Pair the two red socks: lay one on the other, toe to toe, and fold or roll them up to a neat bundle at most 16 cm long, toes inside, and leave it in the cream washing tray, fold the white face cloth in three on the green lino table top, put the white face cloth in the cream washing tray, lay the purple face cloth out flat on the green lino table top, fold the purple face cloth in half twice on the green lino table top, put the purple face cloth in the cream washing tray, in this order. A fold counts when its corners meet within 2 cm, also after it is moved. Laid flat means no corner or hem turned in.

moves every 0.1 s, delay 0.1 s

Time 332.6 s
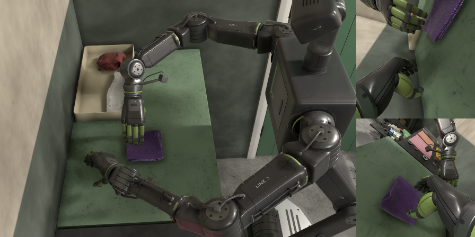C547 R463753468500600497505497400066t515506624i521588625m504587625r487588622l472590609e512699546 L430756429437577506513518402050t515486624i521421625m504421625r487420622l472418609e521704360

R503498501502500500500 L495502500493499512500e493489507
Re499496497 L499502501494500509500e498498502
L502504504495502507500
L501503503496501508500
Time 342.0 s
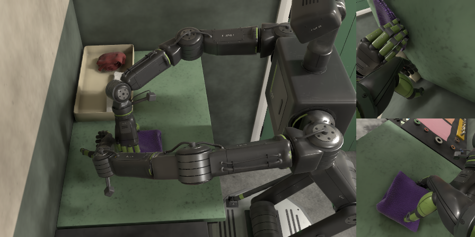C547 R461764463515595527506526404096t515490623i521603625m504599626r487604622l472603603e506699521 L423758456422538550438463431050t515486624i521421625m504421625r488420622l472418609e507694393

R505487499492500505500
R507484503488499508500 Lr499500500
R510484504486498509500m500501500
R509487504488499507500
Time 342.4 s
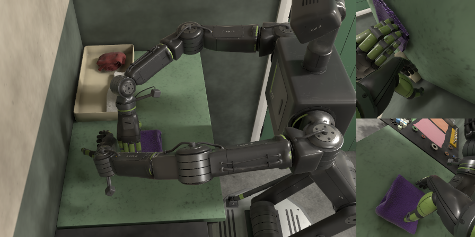C547 R463759462506599514505514401096t516490623i521603625m504603625r487604622l472603603e508698534 L424758457422538550438463431050t515486624i521421625m504421625r488420622l472418609e507694392

R507490503491499505500e506500521
R504494501
hold
R501499500500500500500
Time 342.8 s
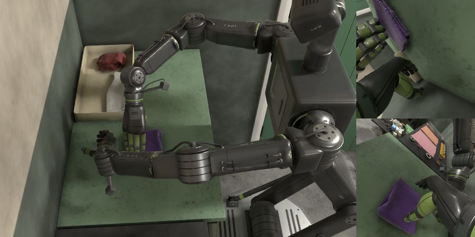C547 R464756463499600503506503400096t516490623i521603625m504603625r487604622l472603603e510697541 L424758458422538550438463431050t515486624i521421625m504421625r487420622l472418609e507694392

hold
R502499500t499508501i500496500m500493500r500495500l500496502
R505498501498500500500t499515501i500489500m500487500r500489500l500491504
R508497502496500500500t500514500i500488500m500487500r500489500
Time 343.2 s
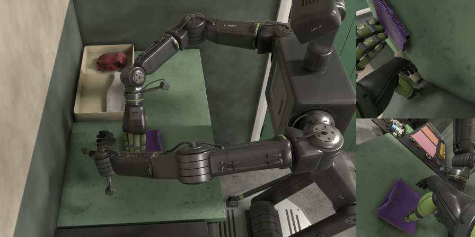C547 R465756463500600503506503400090t515494624i521600626m504600625r487601622l472600604e510697541 L424758457422538550438463431050t515486624i521421625m504421625r487420622l472418609e507694392

R512496504494500500500t500504500i500490500m500495500r500489500l500494503
R515495505492500500500t500503500m500496500r500496500l500495502
R516495505491500499500t500505500i500499500m500499500r500496500
R515496505492500499500t500512500i500498500m500497500
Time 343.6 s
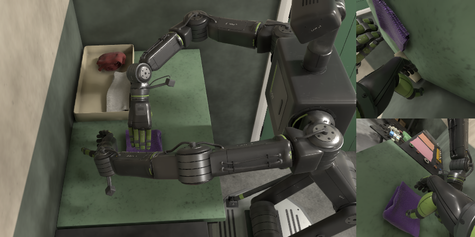C547 R470754464500600493506493400069t515504624i521588626m504590625r487590622l472592608e513699547 L424758457422538550438463431050t515486624i521421625m504421625r487420622l472418609e507694392

R513499504493500500500t500503500m500499500
R511502502495500500500t500497500i500499500m500498500
R507506501497500499500m500499500
R503510500
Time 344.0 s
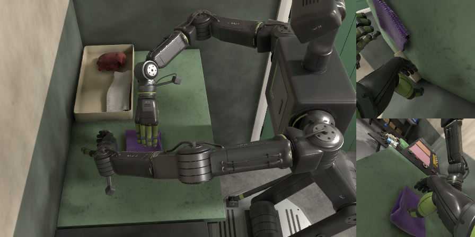C547 R475755466500599484505484402064t515508624i521587626m504588625r487588622l472590609e517703554 L424758457422538550438463431050t515486624i521421625m504421625r487420622l472418609e507694392

R501513500
R501513500
R501510501
R501507503e500503499
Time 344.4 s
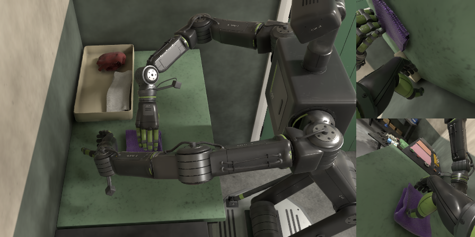C547 R475761466501599483505483402066t515506624i521587625m504587625r487588622l472590609e518707554 L424758457422538550438463431050t515486624i521421625m504421625r487420622l472418609e507694392

R501503505e500499501
R501500506
R501498506
R501496505
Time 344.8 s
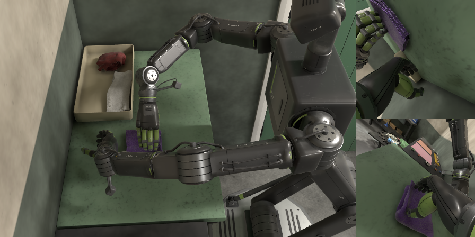C547 R475762468501599483505483402066t515507624i521587625m504587625r487588622l472590609e519707555 L424758457422538550438463431050t515486624i521421625m504421625r487420622l472418609e507694392

R501491503
R500485501
R500482500
R498483499502500500500
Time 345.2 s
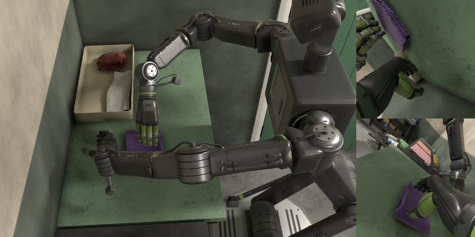C547 R474757469501599483505483402066t515506624i521587625m504587625r487588622l472590609e519704557 L424758457422538550438463431050t515486624i521421625m504421625r487420622l472418609e507694392

R490486498506500501500
R481491497510500501500
R479494497511500501500
R484496497510500500500
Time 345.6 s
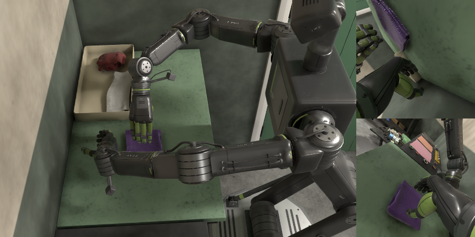C547 R468753469500600493505493400066t515506624i521587625m504587625r487588622l472590609e516700552 L424758457422538550438463431050t515486624i521421625m504421625r487420622l472418609e507694392

R492498499e492491485
Re497496494
R501498501500500501500
hold
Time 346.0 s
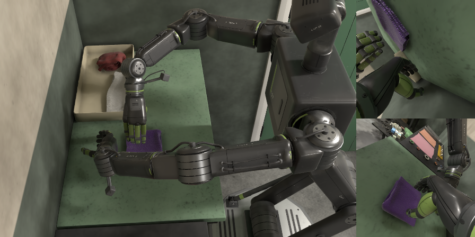C547 R465752469500600500505500400066t515506624i521587625m504587625r487588622l472590609e513697546 L424758457422538550438463431050t515486624i521421625m504421625r487420622l472418609e507694392

R501501500
R501507499
R501514499
R501522499499500500500
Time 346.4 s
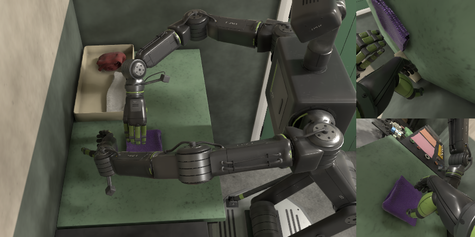C547 R465755469500600500506500400066t515506624i521587625m504587625r487588622l472590609e513698546 L424758457422538550438463431050t515486624i521421625m504421625r487420622l472418609e507694393

R501526500
R501523500499500500500
R501517500
R501511500
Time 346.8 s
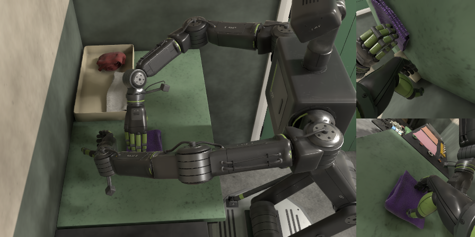C547 R464765469500600498505498400066t515506624i521587625m504587625r487588622l472590609e513704545 L424758457422538550438463431050t515486624i521421625m504421625r487420622l472418609e507694393

R501508500
R501507501m500501501
R501507501r500501499
hold
